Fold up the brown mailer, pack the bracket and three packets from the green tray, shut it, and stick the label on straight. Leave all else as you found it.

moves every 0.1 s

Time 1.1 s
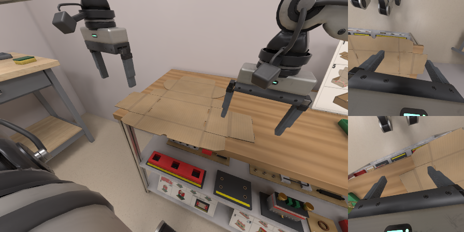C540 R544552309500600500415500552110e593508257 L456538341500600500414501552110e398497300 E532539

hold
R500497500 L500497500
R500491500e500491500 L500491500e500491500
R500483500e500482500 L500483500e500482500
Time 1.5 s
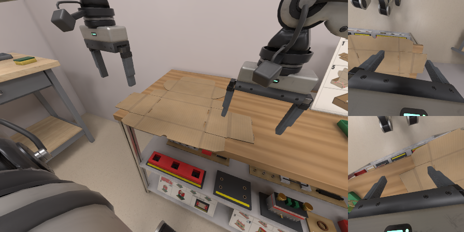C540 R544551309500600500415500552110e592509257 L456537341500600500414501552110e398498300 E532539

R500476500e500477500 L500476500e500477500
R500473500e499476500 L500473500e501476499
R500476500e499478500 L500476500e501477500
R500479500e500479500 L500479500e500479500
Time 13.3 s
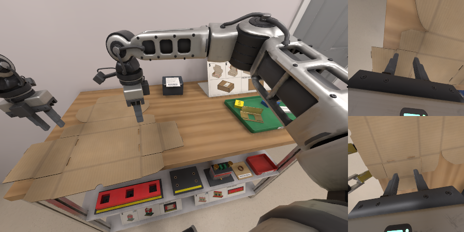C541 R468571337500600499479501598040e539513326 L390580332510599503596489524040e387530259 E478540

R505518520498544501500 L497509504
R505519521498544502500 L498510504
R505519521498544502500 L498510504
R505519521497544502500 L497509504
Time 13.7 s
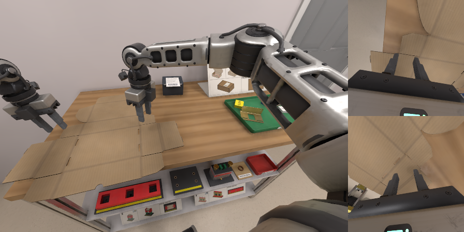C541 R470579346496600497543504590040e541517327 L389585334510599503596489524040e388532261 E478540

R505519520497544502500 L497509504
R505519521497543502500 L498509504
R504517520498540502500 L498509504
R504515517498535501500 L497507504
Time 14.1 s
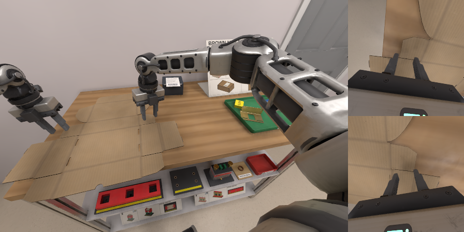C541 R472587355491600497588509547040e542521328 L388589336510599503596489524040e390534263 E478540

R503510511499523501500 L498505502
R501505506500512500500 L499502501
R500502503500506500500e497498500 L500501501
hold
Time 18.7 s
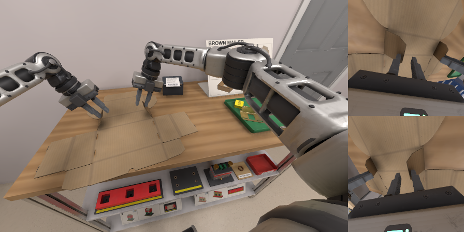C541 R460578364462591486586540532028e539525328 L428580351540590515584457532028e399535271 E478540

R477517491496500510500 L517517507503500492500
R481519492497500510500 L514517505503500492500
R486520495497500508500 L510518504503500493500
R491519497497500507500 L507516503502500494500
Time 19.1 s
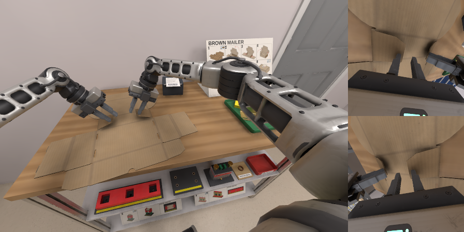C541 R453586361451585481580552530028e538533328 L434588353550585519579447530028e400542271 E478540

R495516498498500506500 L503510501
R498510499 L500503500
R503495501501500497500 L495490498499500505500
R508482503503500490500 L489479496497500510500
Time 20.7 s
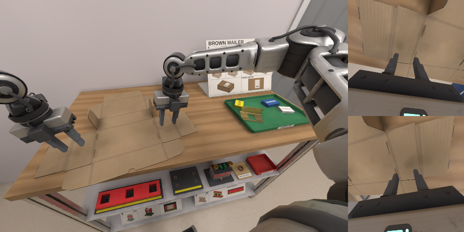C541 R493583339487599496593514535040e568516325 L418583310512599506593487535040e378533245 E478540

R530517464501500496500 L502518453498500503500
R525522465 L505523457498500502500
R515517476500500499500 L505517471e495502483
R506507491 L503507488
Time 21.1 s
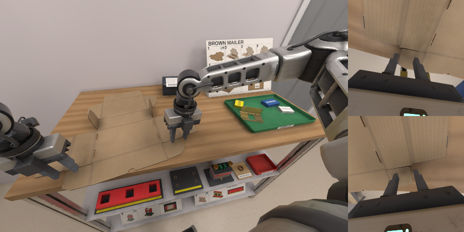C541 R502590327490599497593511535040e577518322 L419590295509599504593490536040e374535234 E478540

R501501499
hold
hold
R499503499 L500506500500501500500
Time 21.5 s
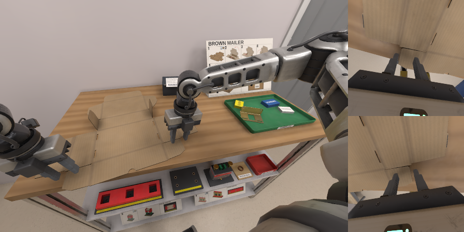C541 R502591327490599497593511535040e577518322 L420591295510599504593490535040e374535233 E478540

R499508498 L500513500
R499510497500501500500 L502513501500501500500
R499510497 L504506502
R498506497 L505501502
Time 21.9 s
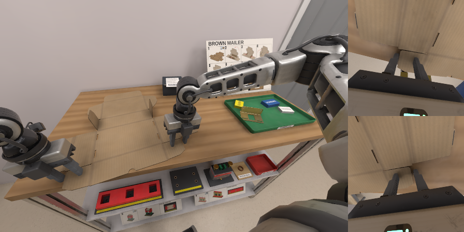C541 R502594325490599497593510535041e576520322 L421595295509600503593490534040e374537234 E478540

R496503498 L505500502
R494503497 L505497502
R492502496 L503493501
R492498496 L502488501
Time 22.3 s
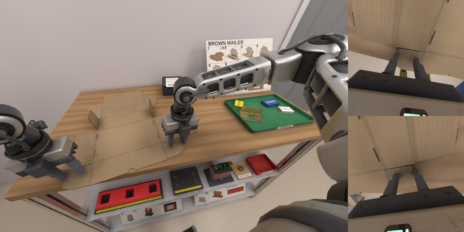C541 R500594325491600497593509535040e574519323 L422593296509600503593490534040e374536236 E478540

R495492498 L502485501
R497486499 L505482502501500498500
R496482499 L508481503501500496500
R492479498499500503500 L512480504502500494500
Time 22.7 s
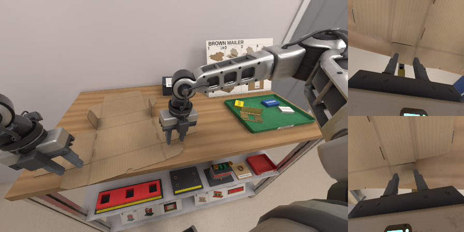C541 R498588324490599497593511535040e574517323 L425585297513599505593486534040e375534236 E478540

R489478496498500505500 L515480506503500493500
R486478494497500507500 L519482507503500492500
R482480493496500509500 L521485508503500492488
R478484493496500509500e497496500 L522490508503500492500
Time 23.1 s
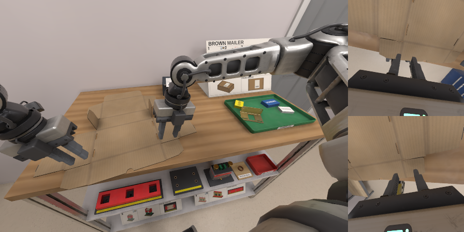C541 R491579321478597492591523534040e575516322 L433578300524597509591474533028e375533238 E478540

R475488491497500509488 L522495508503500491500
R475494491497500509500 L522501508503500491500e502504505
R477500491496500509500 L522505508503500491500
R478506492496500509500 L521509508503500491500
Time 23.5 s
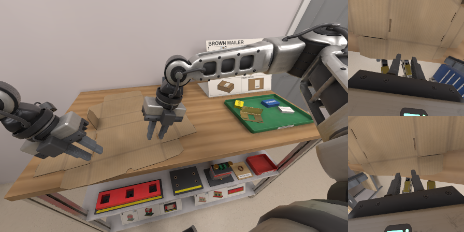C541 R482577318468594488588535532028e571516323 L442578303535593513587462532028e376535241 E478540

R477511491497500510500 L520513508503500491500
R478515492497500510500 L518516507503500492500
R481519493497500509500 L515518505503500492500
R486521495497500508500 L511518504503500493500
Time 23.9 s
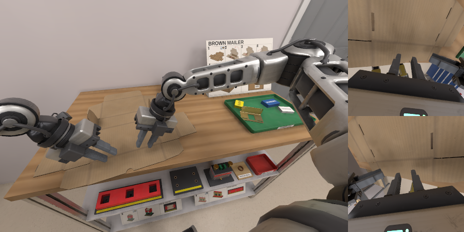C541 R472584314454587483582549530028e568522325 L450585306548586517581449530028e377541242 E478540

R490520496497500508500 L507517503503500494500
R495516498498500506500 L504512501502500496500
R498511499499500504500 L500505500
R502497501501501498500 L496492499499500504500
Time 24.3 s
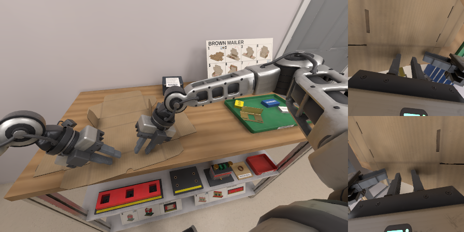C541 R470590313448583481578556529028e569528326 L451589306551584519579446529028e377544240 E478540

R507480503503501492500 L491480497497500509500
R515471506504500488500 L484474494495500512500
R524472508505500485500 L476475491494500514500
R532480512506500484500e505475494 L470481489495500515500
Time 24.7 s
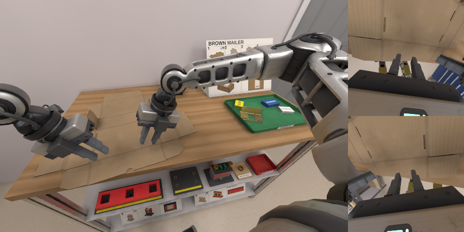C541 R478579316464592487587538532028e569519325 L443579304535593513587463532028e377537242 E478540

R536488513506499484540e508479493 L466489488495500514500
R529487510506492488540 L471494503495500512500
R517482505506483493540e502492497 L480496524496500510532e510488522
R508486501507471497530e499494499 L493499533496500510500
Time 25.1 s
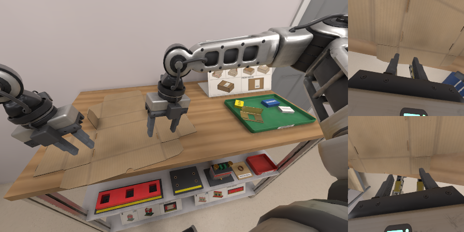C541 R488573320478597492586523545068e572513323 L433576306520598507592478534036e378531245 E478540

R504495499508460499500e497499501 L505503529496500511540
R501500498509455501500e496503502 L517508523496500512538
R501502498509454501500 L524513519496500513500
R501502498509454501500 L526521515497500509500
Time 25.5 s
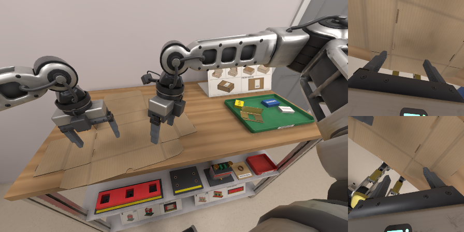C541 R489572319484598493535513593088e570513323 L440580317501600500594499534098e389528262 E478540

R501502498509454501500 L524528511
R501502498508454501500 L515522506
R501502498508455501500e497501501 L506509502
R500501499506469501500
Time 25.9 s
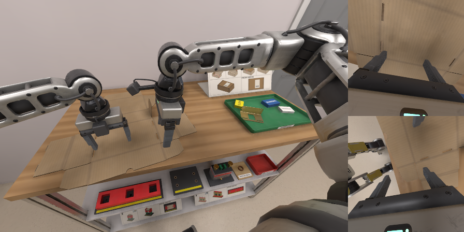C541 R489573318487599495471501596088e569515324 L445587320500600500594500534098e395531268 E478540

R500501500503487500500 L500500500
R500501500
hold
R500500500499501500460 L499500499500500500460
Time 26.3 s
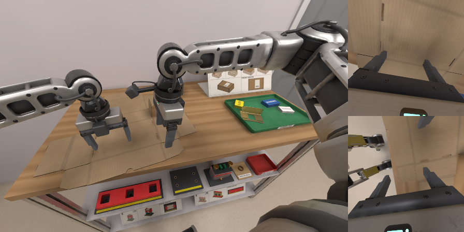C541 R489573318487599496466500594083e568515324 L445588320500600500594500534093e395531268 E478540

R504505502498514499460 L490501491500500499460
R508511505497531498473 L479502481501500498463
R510515506496541498500 L473502476501500497500
R511516507495543498500 L471502475501501497500
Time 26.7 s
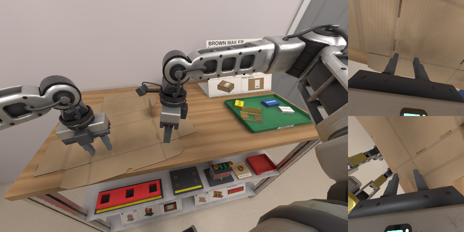C541 R493578320488599496511505599040e571516324 L436588312503600501594497534040e387532259 E478540

R511516507495542498500e507503498 L471503475501501497500
R510515507495542497500e506501498 L471503474501500497500
R510515507496542497500e507501498 L472503474501500497500
R511516507496543497500 L472503475
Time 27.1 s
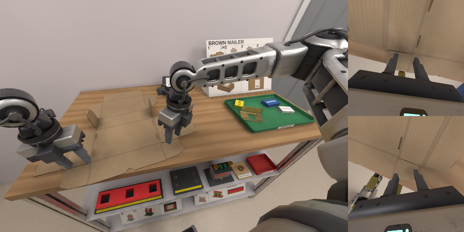C541 R497584323489599496561510579040e574517323 L425589302507600503594492534040e377533243 E478540

R511516506495542498500 L478504481500500498500
R510516506496540498500 L486506488
R506514504497527498500 L493507493500500499500
R503513502499511499500 L496508496
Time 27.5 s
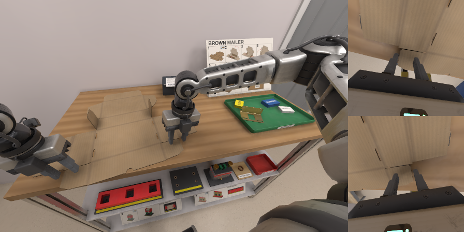C541 R501591325490599496594511534040e576520322 L418592296510599504594490534040e374535234 E478540

R501512500500502500500 L498509498
R500512499 L499510500
R499508500 L500507500
hold
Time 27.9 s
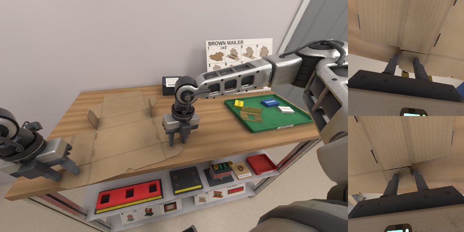C540 R501594326490599497594510533041e576522323 L418595296509599504594490534040e373536233 E478540

hold
R498505499 L502503501
R496504499 L503503501
R494504498 L504503502
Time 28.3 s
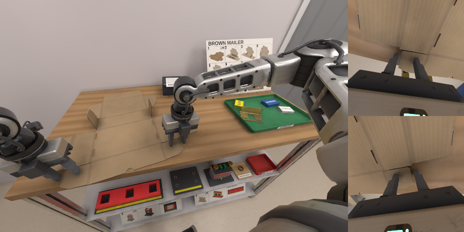C541 R500594325492600497594509533042e575522323 L418594296508600503594491534041e374536234 E478540

R493503497 L506502502
R492503496499500502500 L507502502
R492502496 L506502502
hold
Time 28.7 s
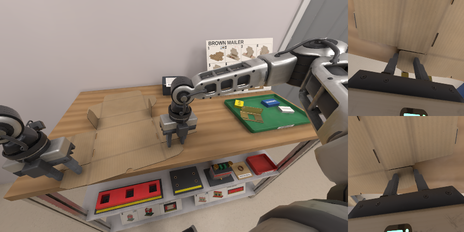C541 R499594325492600497594508533042e573521324 L419594296508600503594491534041e374536235 E478540

hold
R496502498
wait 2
L504501501
R497501498 L505499501
R496497498 L505495501
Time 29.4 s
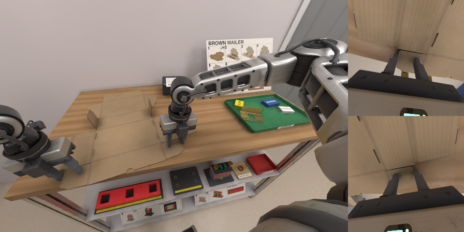C541 R499594324492600497594508533042e573521324 L420594296508600503594491534042e374536235 E478540

R496491498 L505489501
R494484498e499492499 L506484502
R492481497e498489499 L509481503501501498500
R488478496498499505500e501490498 L512479504502501495500
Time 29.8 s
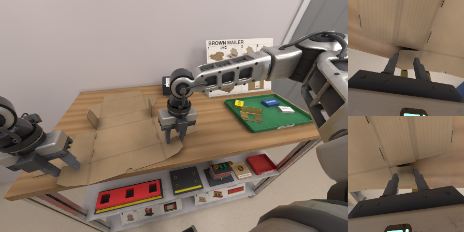C541 R498588324491600497594509533042e573518323 L421587297509600503594491534042e374534236 E478540

R484477494497499508500e503494498 L516478505503500492500
R479478493497500510500 L520478507503500491500
R476481491496500511500 L524482508503501490500
R472486490496499511500 L527487509504501489500
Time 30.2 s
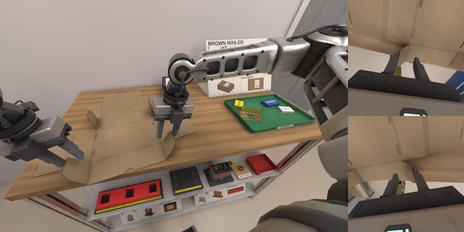C541 R490578322479598493592522532041e573516323 L428578299520598508592479533041e375532237 E478540

R471492489496499511487 L529492510504500489487e502500507
R472500490496499511500 L527499510503500489500e502501506
R475507491496500511500 L525506509503500489500e502507504
R476512492496500510500 L524512509503500489500
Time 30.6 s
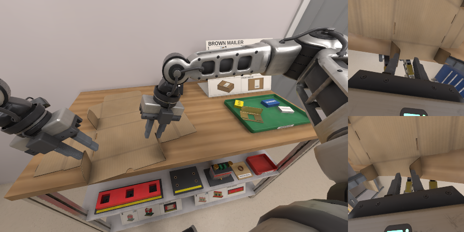C540 R479576318465593488588537531028e570517324 L439576303534593513588463531028e376531240 E478540

R476517492496499509500 L524518509503500490500
R477518492496499510500 L523518508503500490500
R481518492497500510500 L520519506504500491500
R486520494497500509500 L514521505503500492500
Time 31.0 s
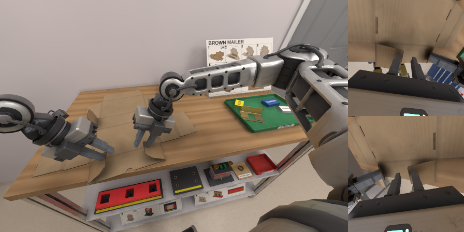C541 R470584314453587483582550529029e568525326 L448584306547587517582450529028e377538241 E478540

R490519496498500507500 L509520503503500493500
R495516499499500506500 L505516502502500494500
R498510499 L502509500
R503495501501500497500 L497493499499500503500
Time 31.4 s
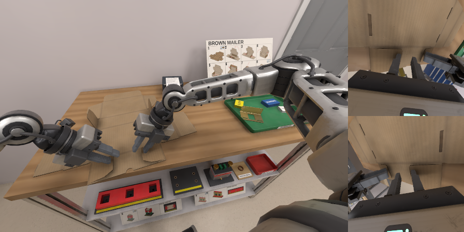C541 R468589314447583482578556528028e568530326 L450589307552583519578445528028e377543240 E478540

R509482503502500490500e494477500 L492481497496500510500
R517472507504500487500 L483472494495500514500
R526472509506500485500 L475472491495500515500
R533481512506500484500 L467481489495500515500
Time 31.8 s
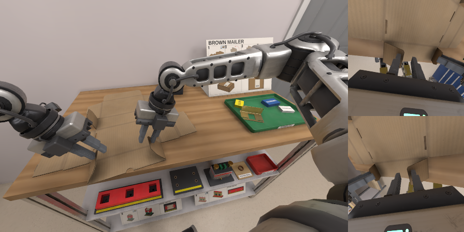C541 R477578317465593488587537531028e568519325 L442578304534593513588463531028e377534242 E478540

R535488512505499485540 L464490490494500515500
R527487508506491489540 L470494507495500513500
R516483504507481494540 L481496526496500510532
R507487501507468497520 L496500532496500510500
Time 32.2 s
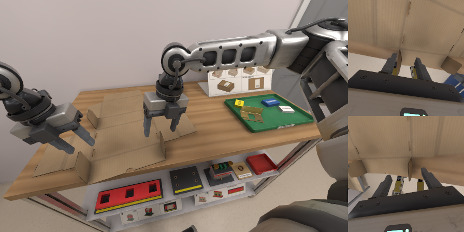C541 R487572320479597492583522551088e571514323 L431576309518598506592481533060e378530245 E478540

R503496500508459499500 L508504528496500511540e523488538
R502501498509455501500 L519509523496500512538e527491539
R501501498509454501500 L525514518497500512500e530496538
R501502498509453501500 L526523513498500508500
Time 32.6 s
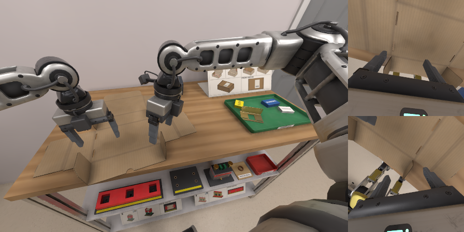C541 R488572319483598492541514590088e569515324 L438580317502600500594498533098e390527262 E478540

R501503498508453501500 L522528510
R501502498508454501500 L513520506
R501502498508457501500e497501501
R500501498506473501500 L500501500
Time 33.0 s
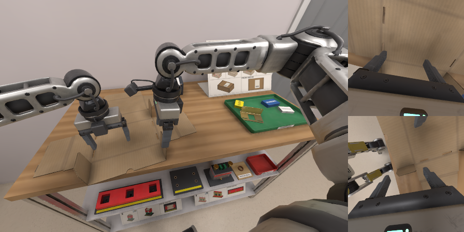C541 R488573318487599494475502597088e567517325 L444588320500600500594500533098e395530267 E478540

R500500500502490500500
hold
hold
R500516500 L500511500
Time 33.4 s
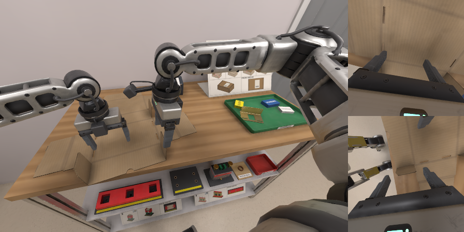C541 R488574318487599495466500594088e567517325 L444588320500600500594500533098e395530267 E478540

R500532501 L500521500
R500539501 L500521500
R499535501 L500514500
R498522504501500501500 L500511500
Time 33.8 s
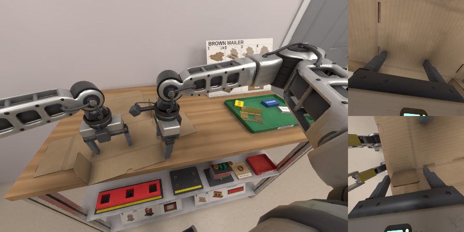C541 R488589319487599495467501594088e566524326 L444595320500600500594500533098e395534267 E478540

R497506509 L500513500
R497492511500500500500 L500514500
R496482513
R493476519 L500514499499500500500
